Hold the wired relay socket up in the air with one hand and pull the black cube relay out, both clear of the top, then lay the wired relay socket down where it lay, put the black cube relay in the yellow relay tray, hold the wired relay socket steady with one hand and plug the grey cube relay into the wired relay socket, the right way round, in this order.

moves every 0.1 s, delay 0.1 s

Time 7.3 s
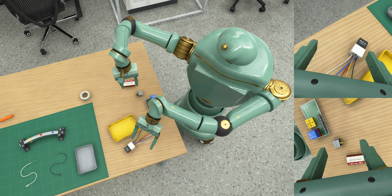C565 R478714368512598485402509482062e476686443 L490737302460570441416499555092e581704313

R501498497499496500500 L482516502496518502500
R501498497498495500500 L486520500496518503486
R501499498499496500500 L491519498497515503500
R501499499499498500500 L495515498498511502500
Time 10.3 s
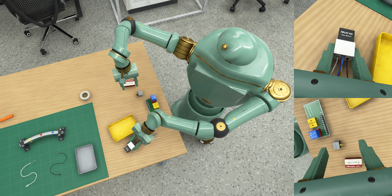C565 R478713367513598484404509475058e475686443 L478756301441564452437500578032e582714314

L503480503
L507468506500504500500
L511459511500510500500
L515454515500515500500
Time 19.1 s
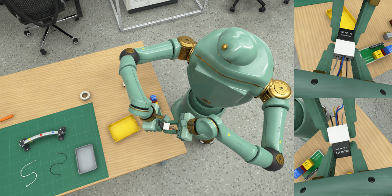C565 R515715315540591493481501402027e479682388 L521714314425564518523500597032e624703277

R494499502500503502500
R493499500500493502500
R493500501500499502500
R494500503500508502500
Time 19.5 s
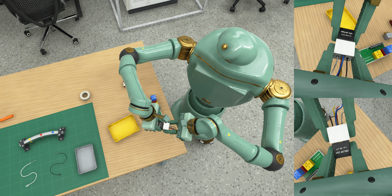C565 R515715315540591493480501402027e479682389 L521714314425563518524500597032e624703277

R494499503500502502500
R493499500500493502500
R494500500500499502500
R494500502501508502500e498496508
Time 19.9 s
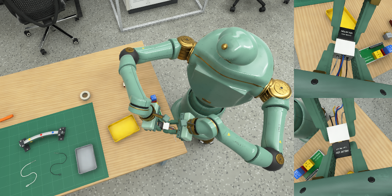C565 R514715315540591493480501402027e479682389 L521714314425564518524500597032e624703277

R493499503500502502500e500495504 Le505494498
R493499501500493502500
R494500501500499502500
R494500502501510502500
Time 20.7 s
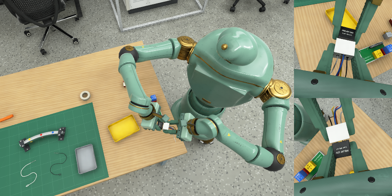C565 R514715316539591489471501404027e478681391 L521714315425564519525500597031e625702277

hold
hold
hold
R494499501500500502500
R494499501500494503500
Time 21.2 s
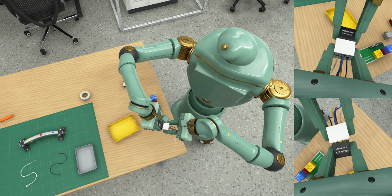C565 R514715316539591489471501404027e478681391 L521714314425564519524500597031e625702277

R493499500500489503500
R494499501501498503500
R494499503501509503500
R494499503500503502500
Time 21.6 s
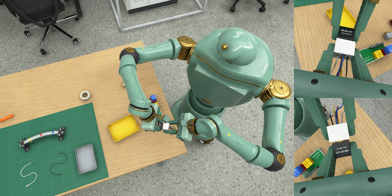C565 R514714316538592493478501402027e479681389 L521714314425564519524500597032e625702277

R493499501500492502500
R494500500500498502500
R494500502500509502500
R494499503500503502500
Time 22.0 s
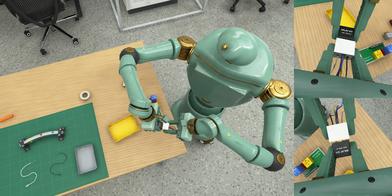C565 R514715316538592493478501402027e479681389 L521714314425564519524500597031e625702277

R493499501500492502500
R494500500500498502500
R494500502500508502500
R494499503500503502500
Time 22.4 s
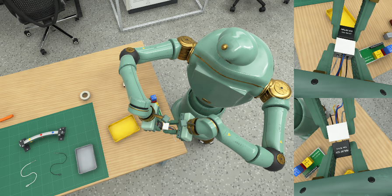C565 R513715316538592492476501403027e478681390 L521714314425564519524500597031e625702277

R493499501500493502500
R494499500500498502500
R494500503501510502500
R494499504500511502500
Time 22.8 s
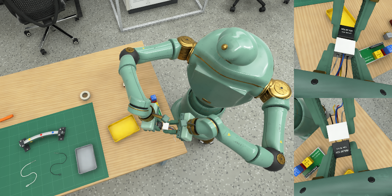C565 R513714316538592492478501402027e479682389 L521714314425564519524500597031e625702277

hold
hold
hold
hold
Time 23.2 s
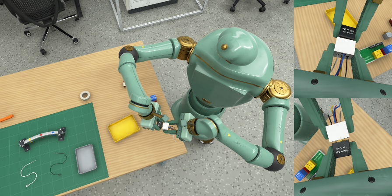C565 R513714316537592489470501405027e478681391 L521714314425564519525500597031e625702277

R497499500500497501500 L502499500
R499499499500494500500 L500499500500499499510
R500499499 L500499500
R501499500
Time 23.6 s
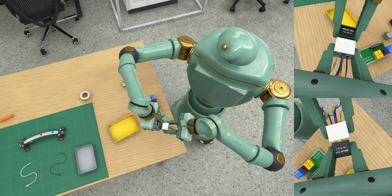C565 R513714316538592491475501403027e478682390 L520714314425564518523500597041e624701277

hold
hold
L499500501
L499501502499501499500
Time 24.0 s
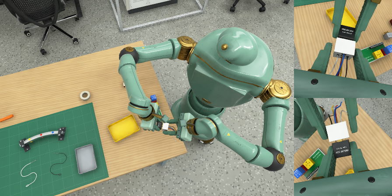C565 R513714316538592491475501403027e478682390 L520714314426564518524500597041e624701277

L499501502
L499501501
hold
hold
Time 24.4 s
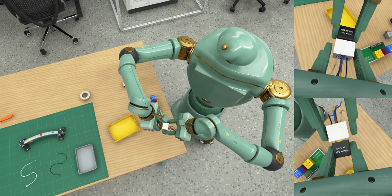C565 R513714316538592491475501403027e478682390 L520714315426565518524500597041e623701278

L501499501500500500460
hold
hold
hold
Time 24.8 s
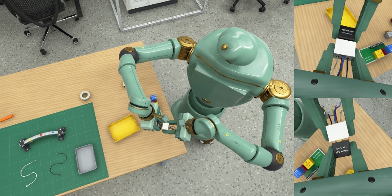C565 R513714316538592491475501403027e478682390 L520714315426565518524500597031e623701278

hold
hold
hold
R498499501500500501500 L502499500
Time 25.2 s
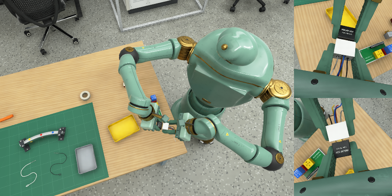C565 R513714316538592491475501403027e478682390 L520714315426565518524500597032e623701278

R497499501500499502500 L504499500
R495499501500496503500 L505499499
R494499501500495503500 L505499499
R493499502500503502500 L505500499
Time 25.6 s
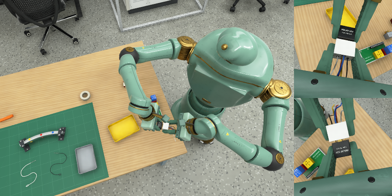C565 R513714316537593493479501402027e479681389 L520714315426565518524500597032e624701277

R493500503500510502500e498494509
R493499502500503502500
R493498500500493502500 L506498499
R493499501500499502500
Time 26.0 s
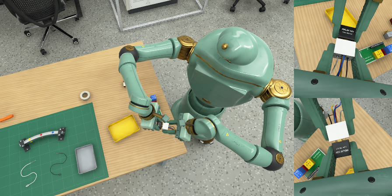C565 R513714316537593492476501403027e479680389 L520714315426564518524500597032e624701278

R493499502500509502500
R493499503500502502500
R493499501500492502500
R493499500500499502500
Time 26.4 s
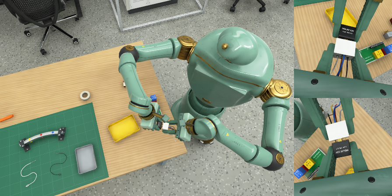C565 R513714316536593491475500403027e479680390 L520714315426564519525500597032e624701278

R494499502500509502500
R493499503500503502500
R493499501500493502500
R493499500501499502500
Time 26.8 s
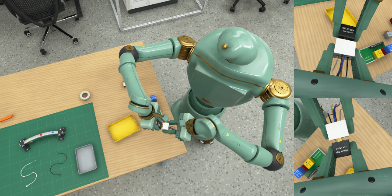C565 R513714317536593491474500403027e479680390 L520714315426565519525500597032e624701278

R494499502500510502500
R497498503499510501500
R500499502500504500500
hold
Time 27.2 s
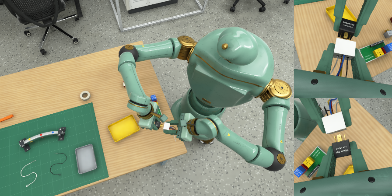C565 R511714317534593489469500405027e478680392 L521714315426565519525500597032e625701277

hold
R501499501
hold
hold
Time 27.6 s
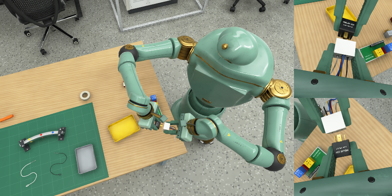C565 R511714317534593489468500405027e478680392 L521714314426565519525500597032e625701277

hold
hold
hold
hold
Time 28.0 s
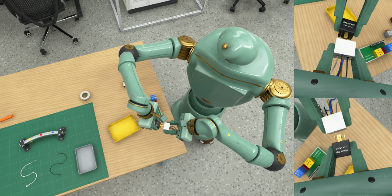C565 R511714317534593489468500405027e478680392 L521714314426565519524500597032e625701277

hold
hold
hold
R499499501 L499500501500499500500
R489500504500501500500 L490501501500496500500
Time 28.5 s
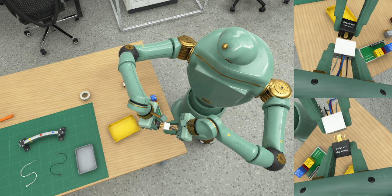C565 R511714317534593489468500405027e478680392 L521714314426565519524500597032e625701277

R478503506500503500500 L480503500500491500500
R468509508500507500500 L470506501500487500500
R461513509499511500500 L464508500500484500500
R459516510499513500500 L461507500500482501500
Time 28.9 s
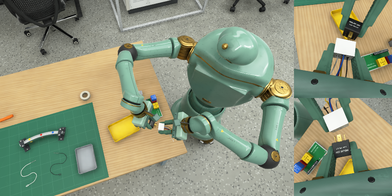C565 R500717319534593486461500408027e475684398 L511717314425566508510499599032e614699282

R459517509500514500500 L462507500499481501500
R460517509500515500500 L465511498499482501500
R460518509500515500500 L468515495499482501500
R460519509499515500500e496507517 L472519493500482501500
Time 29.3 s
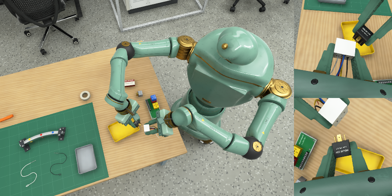C565 R484724322531593480445501416027e473688404 L497720313425566490486500599032e602698289

R462521508499514500500e497507515 L477523491500482500500
R468525506499515500500e497512513 L482529488500482500500
R477530505500515500500 L485532486499482501500
R488529503500512500500 L486534485499482501500
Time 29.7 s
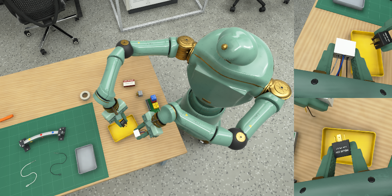C565 R468734325527593473428500431027e471692410 L486731309431566471461499592032e591701299

R497522501500508501500 L487536485500483500500
R501512500500504501500 L490534488500487500500
R501503500500502500500 L493531491499491501500
L496527495
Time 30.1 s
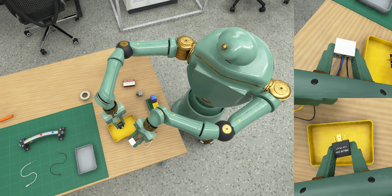C565 R465744326522593470419500441027e471696413 L480748302440566454439500579032e582710311

L497522497500498500500
L499515499
L500508500500500500500
hold
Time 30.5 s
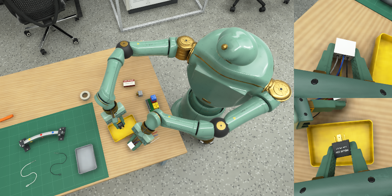C565 R465744326522593470419500441027e471696413 L478756301442566452436500577032e581713314

L501501500
hold
hold
L501501500500500499520
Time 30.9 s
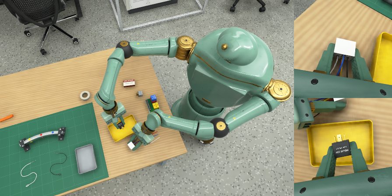C565 R465744326522593470419500441027e471696413 L478756301441565452437500577032e582713314

hold
hold
hold
L502497504
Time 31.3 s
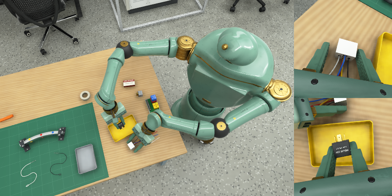C565 R465744326522593470419500441027e471696412 L479756301442566452437500577051e582713313

L506489507500500500500
L511481509
L515477512499500501500e508488485
L513482510
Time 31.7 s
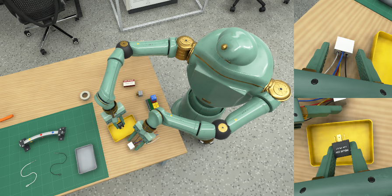C565 R465744326522593470419501441027e471696413 L482751304441565452437500577052e584710309

L507491505
hold
L500499500
hold
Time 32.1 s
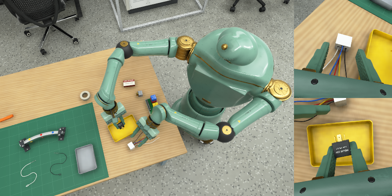C565 R465744326522593470419501441027e471696412 L484748306441565452437500578052e585709307

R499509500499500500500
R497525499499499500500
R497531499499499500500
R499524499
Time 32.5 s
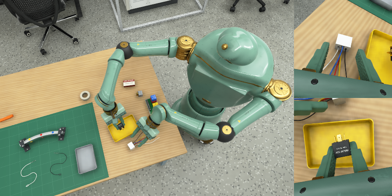C565 R464749326523592469419500441027e471699412 L484747306441565452437500577052e585709308

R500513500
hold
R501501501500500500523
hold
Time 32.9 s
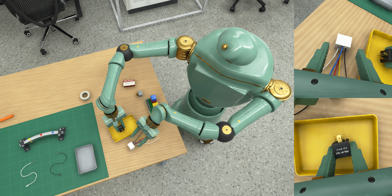C565 R464756325523592469419500441029e471702412 L484747306441565452437500578052e585709308

hold
hold
hold
hold
R500485500500501500500
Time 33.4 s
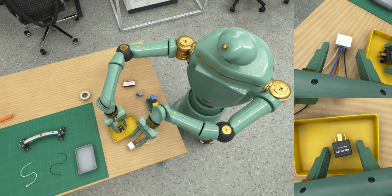C565 R464756325523592469420500441050e471702412 L484748306441565452437500578052e585709308

R500472500500503500500
R500466501501509501500
R500468501502515501500
R501474503503518501500e501482506
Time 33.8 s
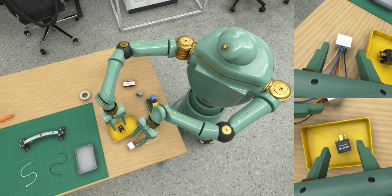C565 R463745325519593468414500449050e471698413 L484748306441565452437500577052e585709308

R503481506503518500500
R505486511503518500500
R507491515503518499500
R509494517503518499500
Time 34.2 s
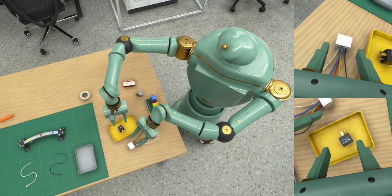C565 R465737329509594468403501474050e471692417 L484748306441565452437500578052e585709308

R510497519503518499500
R511498521503518498500
R512499522503517498500
R512500523503517498500
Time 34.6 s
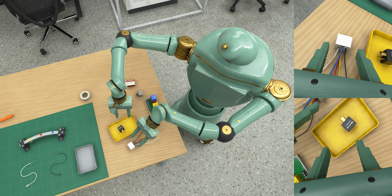C565 R469736338502596471400503505050e471690427 L484748306441565452437500578052e585709308

R512500523503518498500
R512500523503518498500
R512500522503518498500
R512500522503518498500
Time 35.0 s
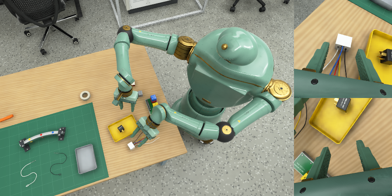C565 R474736347497597474404504528050e472690433 L484748306441565452437500578052e585709308

R512500523503518498500
R513500523503518498500
R513500523503518498500
R512500523503518498500
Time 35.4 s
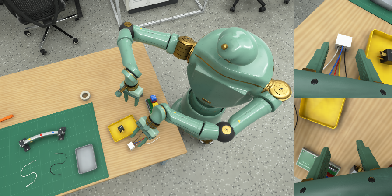C565 R479736358492598480418505556050e474691440 L484748306441565452437500578052e585709308

R512500523504518498500
R513500523504518498500
R513500523503518498500
R513501522503518498500
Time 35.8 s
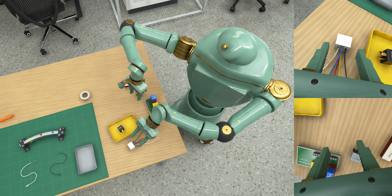C565 R484737367490598486434504575050e475692444 L484748306441565452437500578052e585709308

R512502521503518498500
R511504520503517498500
R509506518503518498503
R507511512503518498500
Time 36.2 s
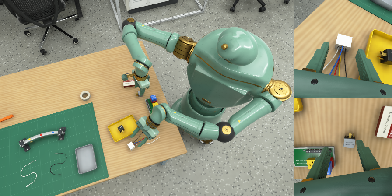C565 R488738376489599492456502590050e477694449 L484748306441565452437500578052e585709308

R505516507502517497505
R503516504501514497500
R501513502501510498500
R501507501500505500500
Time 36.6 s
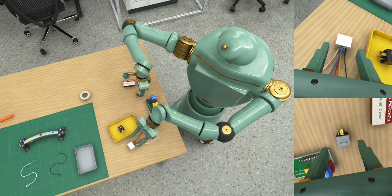C565 R490744379491600497478501598055e477695450 L484748306441565452437500577052e585709308

R501501500500502500500
hold
R500499500
R500501500 L500501500
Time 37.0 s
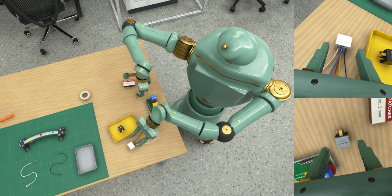C565 R490745379492600498481500598055e477696450 L484748306441565452437500578052e585709308

R500506500 L497508498500502501500
R500512500 L494515495500504501500
R500517500 L491518492500504500500
R500520500500501500500 L490516493500503500500
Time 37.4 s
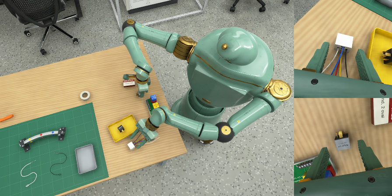C565 R490749379492600498481500598055e477696450 L482752304439564454439500580052e585711308

R500517500 L493510495
R500512500 L496505497
R500508500
R500504501
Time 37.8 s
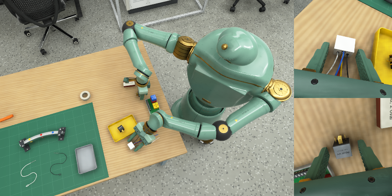C565 R490756378492600498482500598055e477698449 L480756302438564455441500581051e584713310

R500501500
hold
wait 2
R500500500500500500460 L500500500500500500460
R500500500500500500460 L500500500500500500460
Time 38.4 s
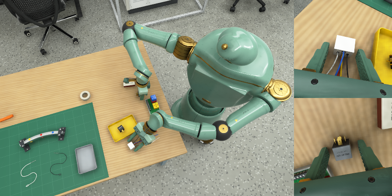C565 R490757378492600498482500598055e477698450 L479756302438564455441499581051e584713310

R500500501500500500460 L500500500499500500460
R500499501500500500490 L501500500499500500490
R501493500500499500490 L501497500500500500490
R501482500500497500490 L502490501500500500490
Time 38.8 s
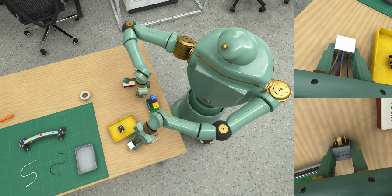C565 R490757379492600498482500598027e477698450 L479756302438564455441500581031e584713310

R501474500500492501500 L504481503500501500500
R501474500500486501500 L506476505500503500500
R501476500501483500500 L507475506500506500500
R500479500501482500500 L507475506500508500500
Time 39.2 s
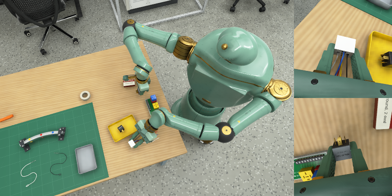C565 R490745378492600497464500593027e477696450 L482747304435564458445500584031e586709306

R500481499500482500500 L507477507500509500500
R501481499500483500500 L507478508500509500500
R501483497500483500500 L507479508500510500500
R501485495500482500500e499490495 L507480507500510499500e506495492
